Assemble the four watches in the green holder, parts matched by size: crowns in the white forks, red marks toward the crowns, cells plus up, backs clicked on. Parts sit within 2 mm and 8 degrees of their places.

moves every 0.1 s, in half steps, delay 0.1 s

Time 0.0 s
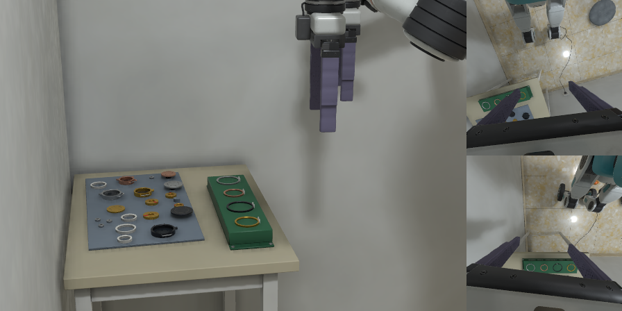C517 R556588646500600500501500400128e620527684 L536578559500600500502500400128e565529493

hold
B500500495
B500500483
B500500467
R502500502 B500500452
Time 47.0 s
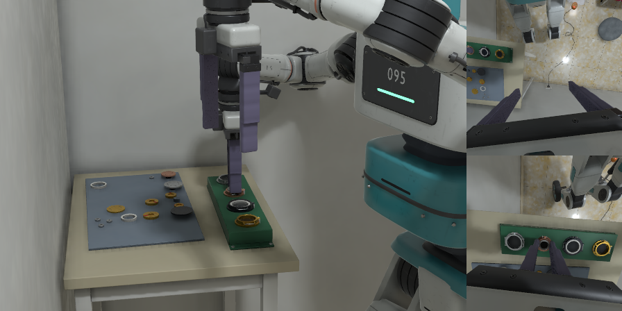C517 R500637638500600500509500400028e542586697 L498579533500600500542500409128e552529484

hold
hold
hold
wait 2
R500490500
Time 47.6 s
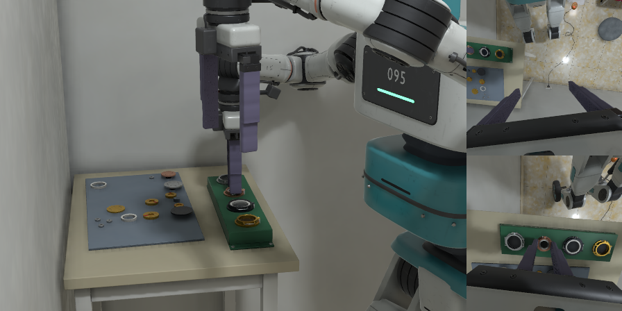C517 R500637638500600500509500400034e542586697 L498579534500600500542500409128e552529484

R496480500e492484503
R478482495e476458504
R459490485500500500506e456442499
R435494476
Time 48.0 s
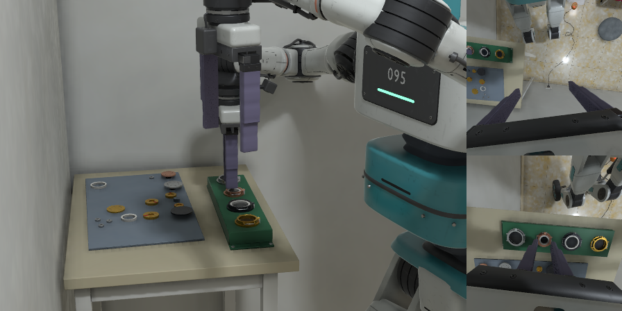C517 R496634637500600500509500400034e540582697 L498578534500600500542500409128e552529484

R416496470
R402500467
R394506465
R392512463e419412426
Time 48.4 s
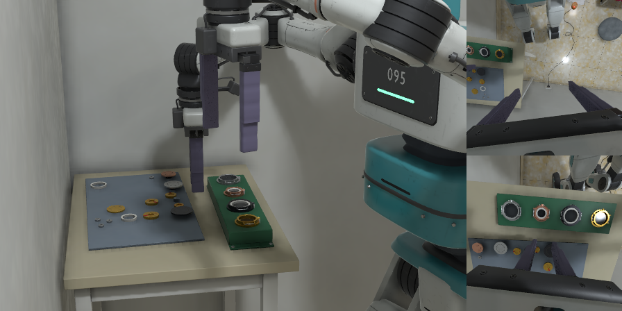C517 R477634630501600500509500400040e523560692 L498578534500600500542500409128e552529484

R394516463e425444421
R402520465e433462419
R412520470e443472422
R430516475e458482435
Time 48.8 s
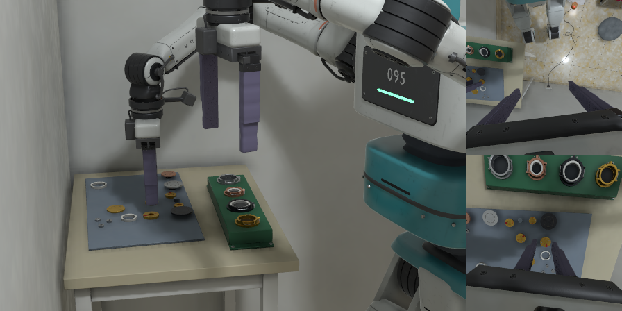C517 R455638622501600500509500400040e506544674 L498579534500600500542500409128e552529484

R449512483e471488450
R474508492e486496475
R492502497e498498496
Re502498502
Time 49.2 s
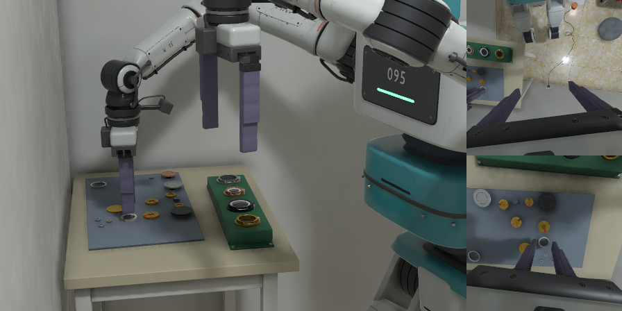C517 R446640619500600500509500400040e498541662 L498579533500600500542500409128e552529484

hold
hold
hold
R500518502
R500532502
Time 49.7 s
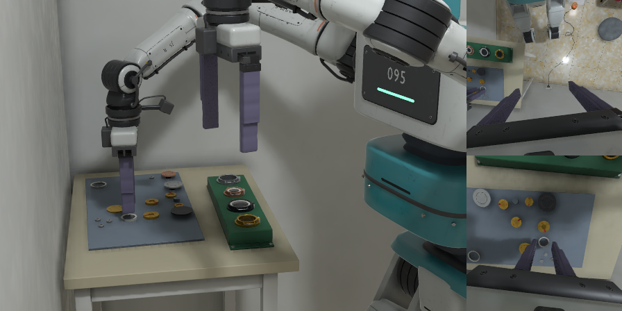C517 R446640619500600500509500400040e499541662 L498579534500600500542500409128e552528484

R500528502
R498514500
hold
hold
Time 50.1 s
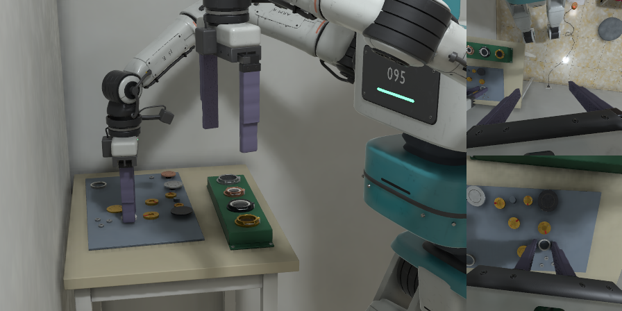C517 R446645619500600500509500400040e497543661 L498579534500600500542500409128e552528484

R500500500500500500490
hold
hold
hold
hold
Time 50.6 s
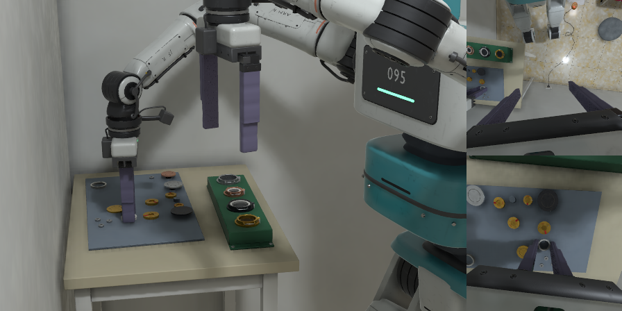C517 R446645619500600500509500400032e497543661 L498579533500600500542500409128e552528484

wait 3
R500484500
R504468498
R518460493
R539460487
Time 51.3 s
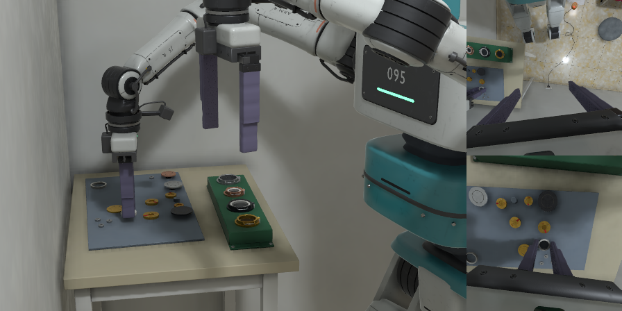C517 R446642619500600500509500400032e498542662 L498579534500600500542500409128e552528484

R560462478
R578468473
R588478470
R594486468
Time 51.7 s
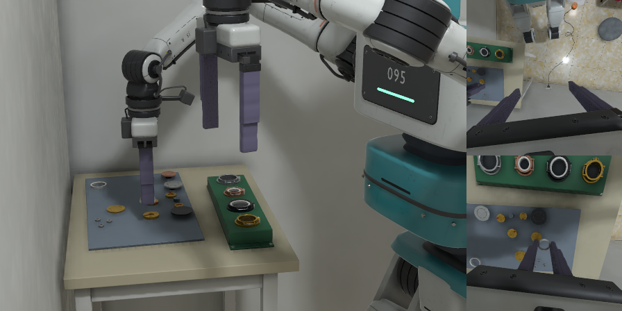C517 R459634614500600500509500400032e504536667 L498579533500600500542500409128e552529484

R596494466
R596498466e510490505
R596500466e506490498
R594500466e501486490
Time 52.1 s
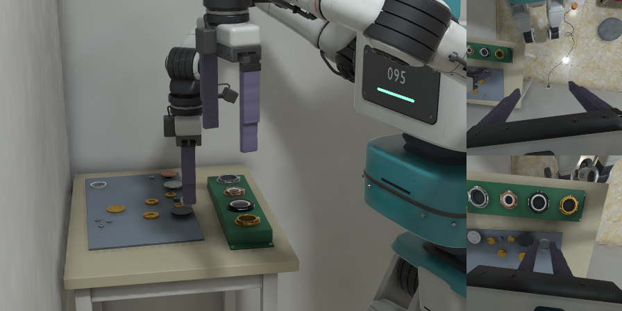C517 R480632607499600500509500400032e507533670 L498579533500600500542500409128e552529484

R588500468
R578500471
R562502478
R545500485
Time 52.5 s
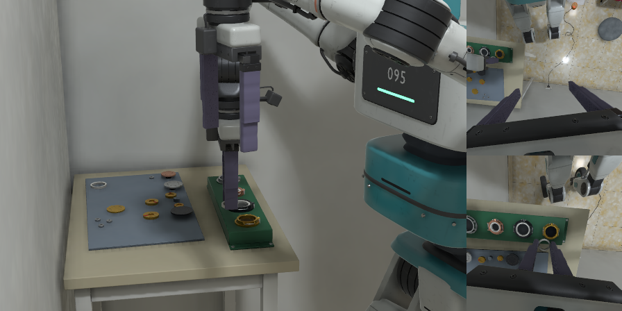C517 R500632600499600500509500400032e507529666 L498578534500600500542500409128e552528484

R525500492
hold
hold
hold
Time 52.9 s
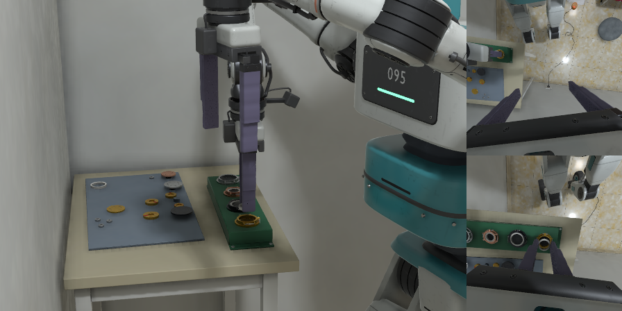C517 R506632598500600500509500400032e506527663 L498579533500600500542500409128e552529484

hold
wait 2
R500500498
hold
hold
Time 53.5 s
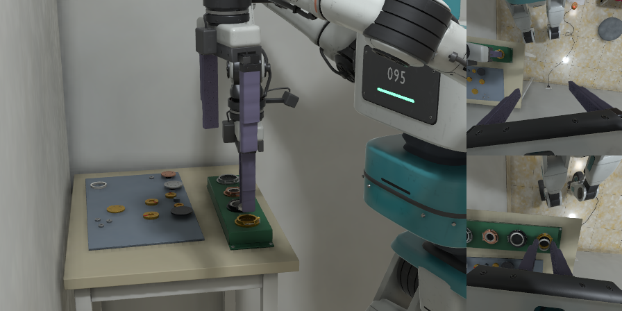C517 R506632598500600500509500400032e506527663 L498579534500600500542500409128e552529484

hold
R500516500
R500528500
R500524500
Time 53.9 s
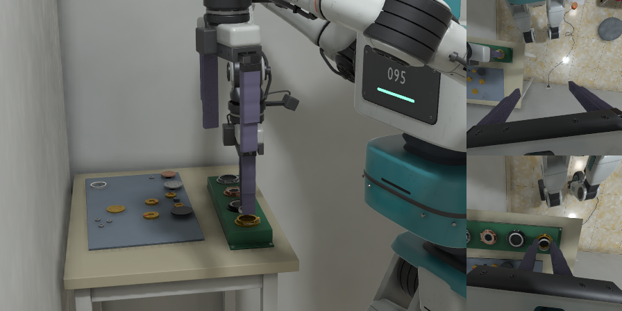C517 R506634598500600500509500400032e506527663 L498578534500600500542500409128e552529484

R500516500
R500508500
R500504500500500500506
hold
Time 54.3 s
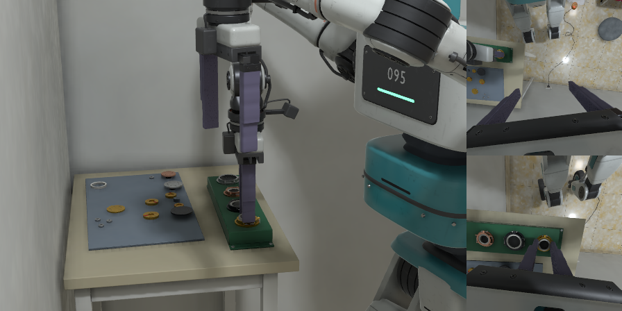C517 R506637598500600500509500400032e504528661 L498579533500600500542500409128e552529484

hold
hold
hold
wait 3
R500490500
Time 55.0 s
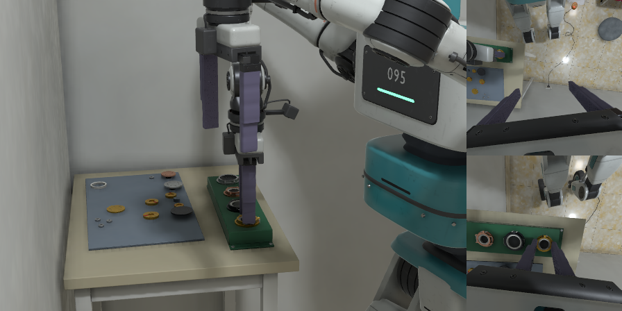C517 R506637598500600500509500400038e504528661 L498579533500600500542500409128e552529484

R498476502
R483452513500502500500
R464434530500506500507
R445434546500508500500
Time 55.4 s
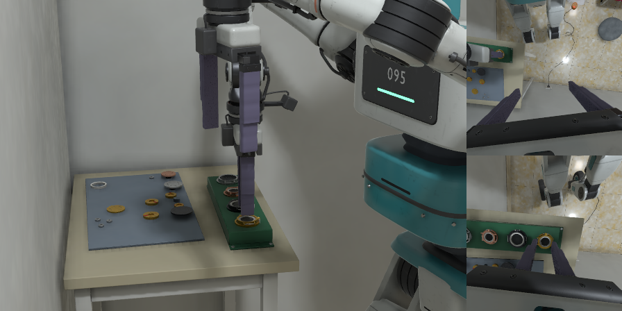C517 R504631599500600500509500400038e507527665 L498579533500600500542500409128e552529484

R432444558500510500500
R421462567502512500500
R415476572502512500500e521540540
R411490576502512500500e514538531
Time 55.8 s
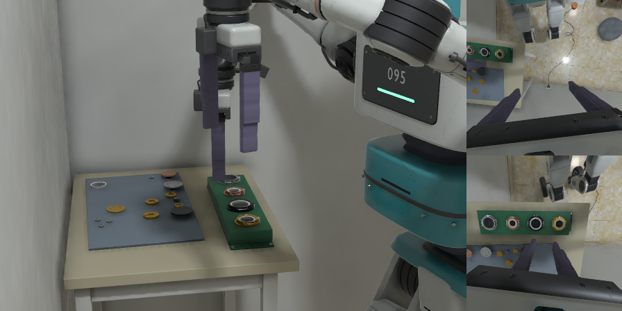C517 R490619611500600499501499400045e517533679 L498579534500600500542500409128e552529484

R411498576502512500500e507528518
R411502576504514502500e501516508
R411502576504514502500e494506498
R411502576504512502500e489500491
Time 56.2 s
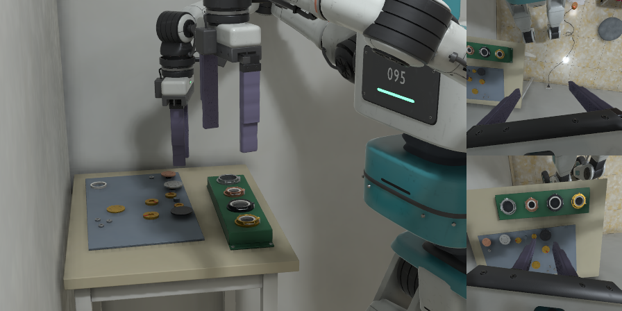C517 R470617627501600499492499400045e519540684 L498579534500600500542500409128e552529484

R409502576502512502500e483496485
R409502576502514502500e474494476
R409500574504514502500e468490468
R409500574502512502500e461492459
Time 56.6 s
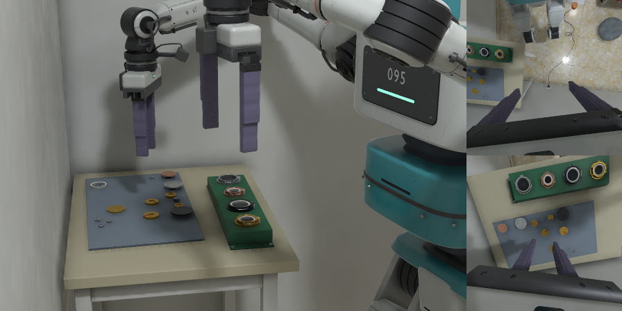C517 R451618644501600499482499402045e515540681 L498578534500600500542500409128e552529484

R411500574502512502500e453500453
R417502569504512502500e449510448
R426502559502510502500
R439502548502508502500
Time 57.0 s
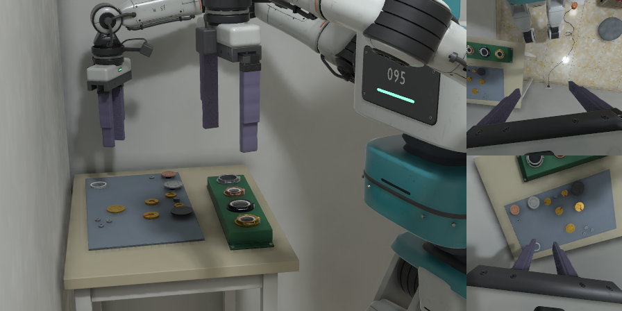C517 R432617660501600499473499404045e505540671 L498578534500600500542500409128e552529484

R456502535502506502500
R477502516
R492500505
hold
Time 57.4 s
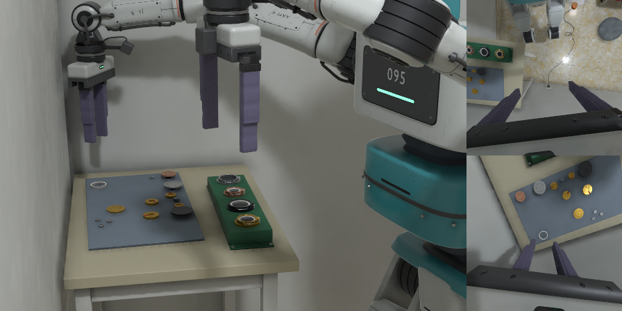C517 R423618667500600499468499405045e497545662 L498579533500600500542500409128e552529484

R498500500
R498502500 L500502500
R500510500e500510500 L500510500e500510500
R500526500e502524502 L500524500e500526500
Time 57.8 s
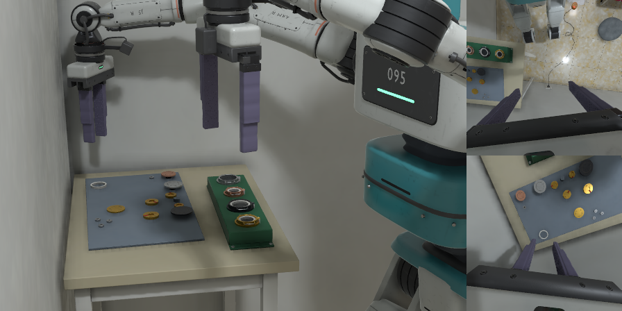C517 R422618667500600500469500405045e497545662 L498579534500600500542500409128e552529484

R500540500e500538502 L500540500e500538498
R500550500e500542500 L500550500e500544498
R500550500e500544500 L500550500e500546498
R498544500e500544500 L500544500e500544500
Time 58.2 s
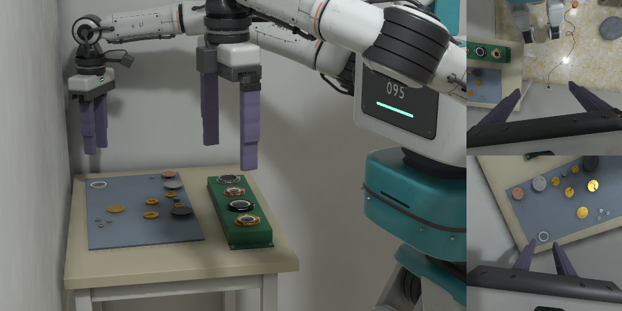C517 R422626667500600500468500405045e497553662 L498587534500600500542500409128e552536484

R500542500e500542500 L500540500e500542500
R500536500e500538500 L500536500e500538502
R500522500e502530500 L500522500e502530504
Re502514500 L500506500
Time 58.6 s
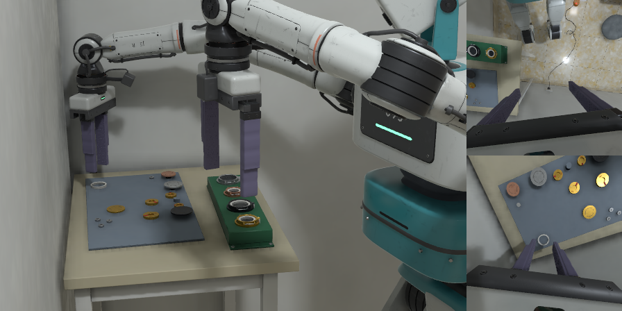C517 R422636667500600500468500405045e497562662 L498597534500600500542500409128e551546484

hold
hold
hold
hold
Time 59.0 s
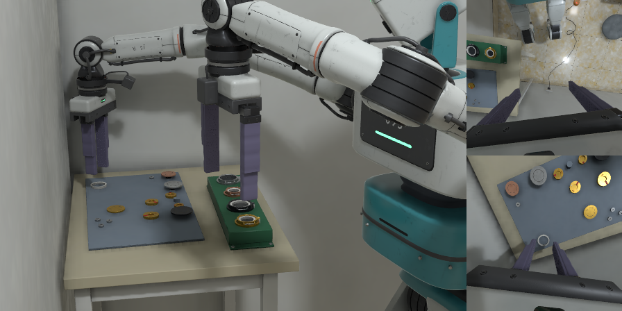C517 R422636667500600500469500405045e497564662 L498597534500600500542500409128e552547484

R500510500502506500500
R500520500502512500500
R500518502500514500500
R502512502500514500500
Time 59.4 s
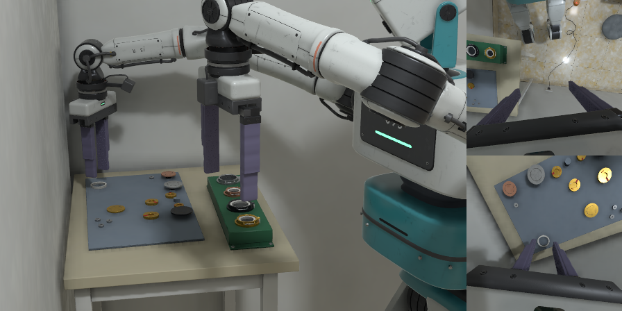C517 R422638667500600500464500407045e497564662 L498597534500600500542500409128e552547484

hold
hold
hold
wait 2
R500518500
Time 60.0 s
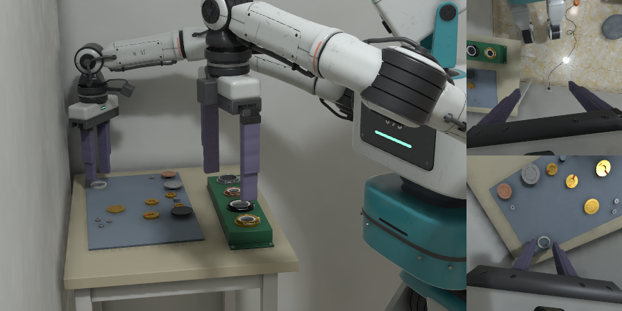C517 R422640668500600500459500409045e497565662 L498597534500600500542500409128e552547484

R500534502
R500530502
R498514500
hold
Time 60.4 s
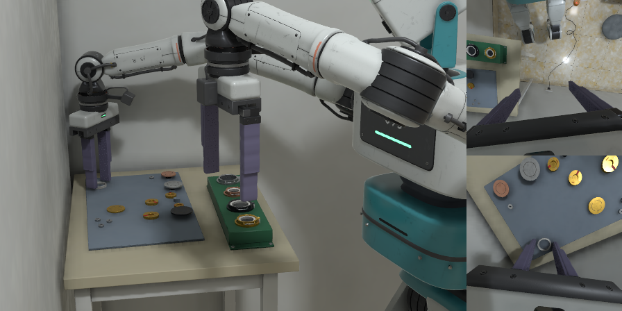C517 R422645668500600501459500409045e497567662 L498597534500600500542500409128e552547484

hold
R500500500500500500489
hold
hold
hold
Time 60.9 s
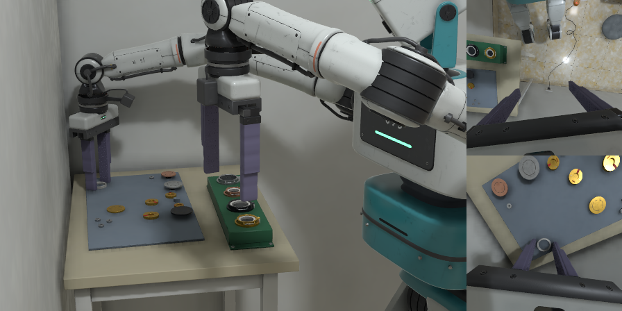C517 R422646668500600500459500409043e496567662 L498597534500600500542500409128e552547484

hold
hold
R500500500500500500497
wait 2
R500484500
R504468500
R524460498500498500500
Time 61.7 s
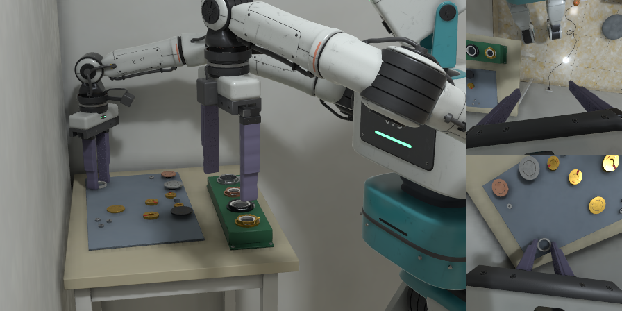C517 R422644668500600500459500409036e497566662 L498597534500600500542500409128e552547484

R549460493500496498500
R575462491500494498500
R597468486500490500500e586492594
R613478484498488500500e593544604
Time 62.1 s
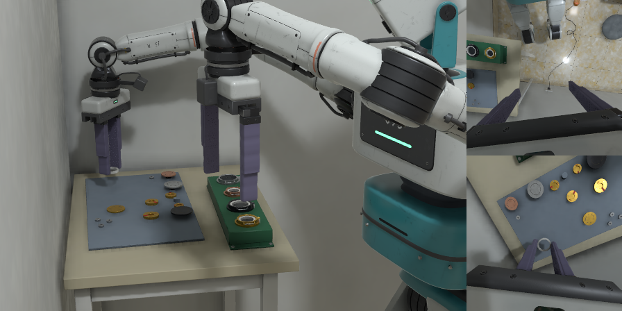C517 R432635667500600501461501408036e506559673 L498597534500600500542500409128e552547484

R619486484498488498500e582590592
R615494482500488496500
R610500479500488496500e544652535
R593502486500490498500e531628512
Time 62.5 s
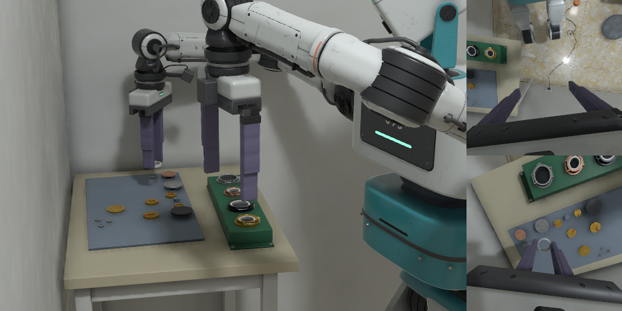C517 R457632663499600500470500405036e525577693 L498597534500600500542500409128e552547484

R577502493500492498500e534568508
R569502495500494496500e535518512
R567502494500494496500e541498517
R577502493500494496500e553500520
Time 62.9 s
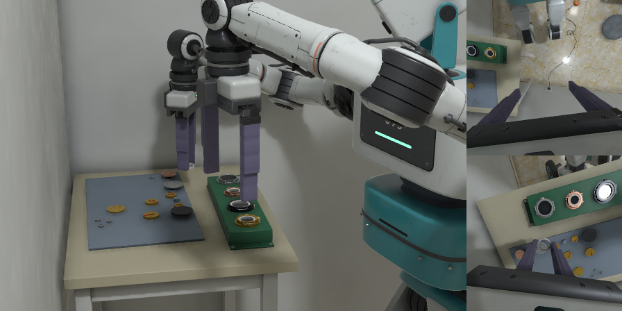C517 R475632660498600500476500403036e533597696 L498597534500600500542500409128e552548484

R587500490500492496500e557500518
R577498491500492496500e551494515
R561500492500494498500e543498511
R534502494500496498500e524500506
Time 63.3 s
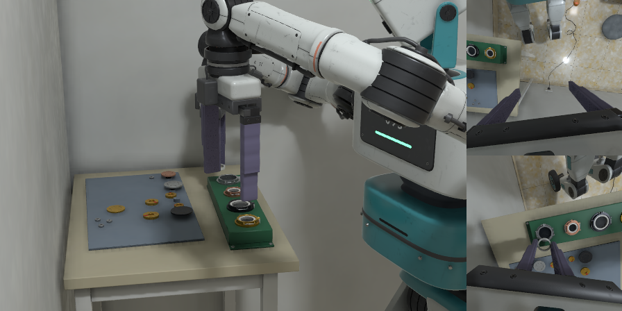C517 R492632658499600501482500402036e545597700 L498597534500600500542500409128e552548484

R512500499
R502500500
hold
hold
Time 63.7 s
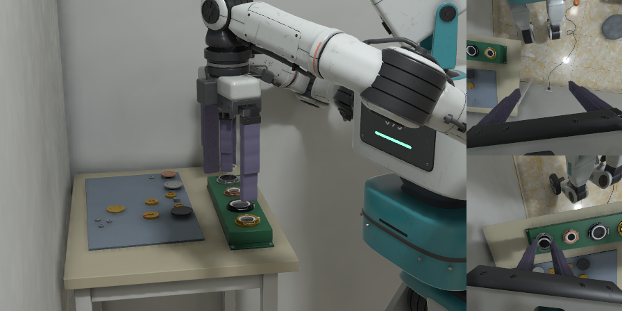C517 R496632657500600501484501401036e549597701 L498597534500600500542500409128e552548484

R500514500
R500528500
R500526500
R500516500
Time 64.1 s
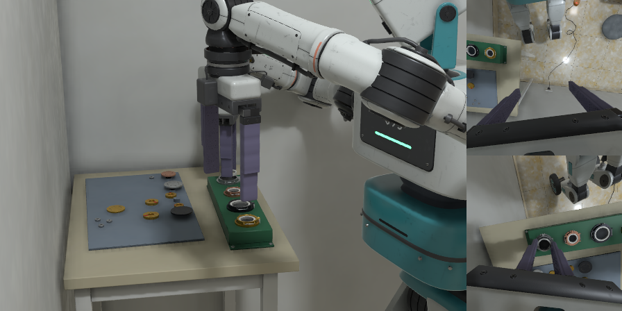C517 R496636657500600501484501401036e550597701 L498597534500600500542500409128e552548484

R500508500
R500504500498500500505
hold
R500500500500500500500
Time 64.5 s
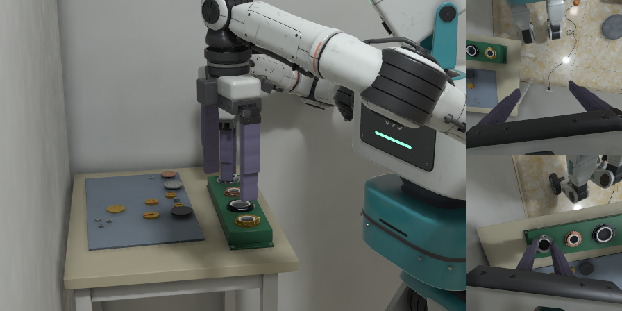C517 R496637657500600500483500401036e551598701 L498597534500600500542500409128e552548484

hold
hold
hold
R498490500
R496480500500502500500
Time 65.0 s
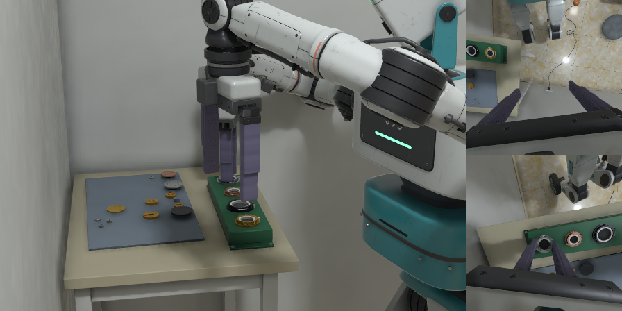C517 R496637657500600500483500401041e551598701 L498597534500600500542500409128e552548484

R478482495500512500500
R457490491500526500493
R431494485500540500500e439472488
R413498482500550500500e429466483
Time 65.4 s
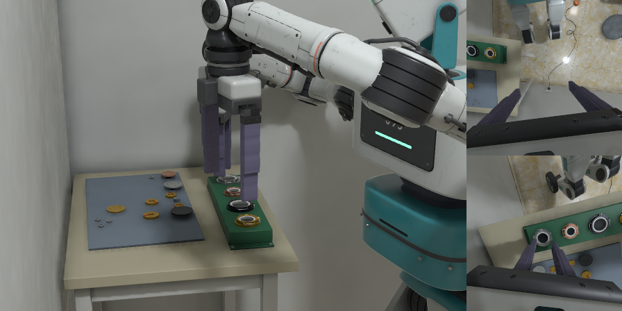C517 R491634656500600500474500404041e545595700 L498597534500600500542500409128e552548484

R407508482500552500500
R411520482500550502500
R427528485502542502500
R449532489500530502500
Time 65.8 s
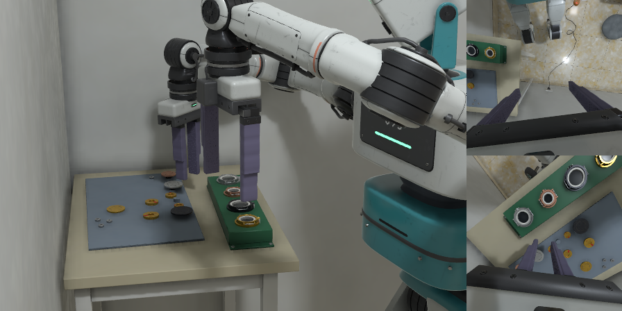C517 R472636652501600500439501420034e530585696 L498597534500600500542500409128e552548484

R472522494500516504500
L500500500
hold
hold
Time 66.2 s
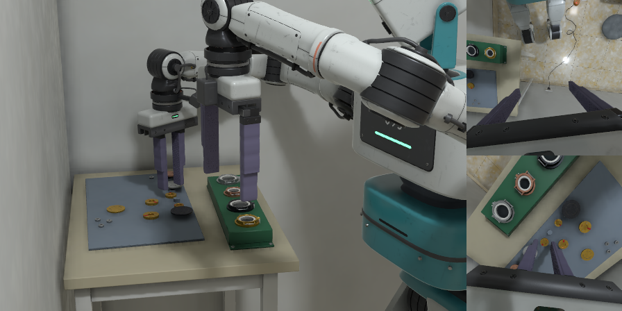C517 R465640651500600501428501430034e525582693 L498597534500600500542500409128e552548484

hold
R500516500
R500532500
R500528500
